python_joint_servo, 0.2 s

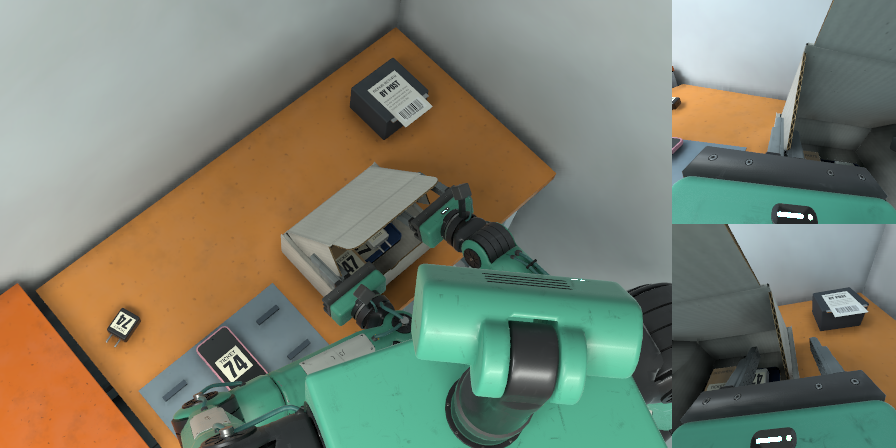R joints -7 20 -18 97 27 -15 -11, 570 -192 126, 86 36 -37, 39 -92 1, 74. L joints 23 6 -86 77 -55 -97 107, 496 6 122, 92 36 -15, 36 -93 -1, 2. Torso joints 931. Base. Camera -76 240 1629, 38 -17 -91, -34 -94 4
right.servo_j([-0.123, 0.358, -0.321, 1.691, 0.470, -0.265, -0.201])
right.gripper.move(0.074)
left.servo_j([0.399, 0.110, -1.505, 1.348, -0.959, -1.699, 1.871])
left.gripper.move(0.002)
torso.move(0.931)
base.move(0.000, 0.000, 0.000)

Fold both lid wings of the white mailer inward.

right.servo_j([-0.179, 0.382, -0.299, 1.757, 0.469, -0.274, -0.192])
left.servo_j([0.399, 0.111, -1.506, 1.350, -0.957, -1.695, 1.871])
left.gripper.move(0.000)
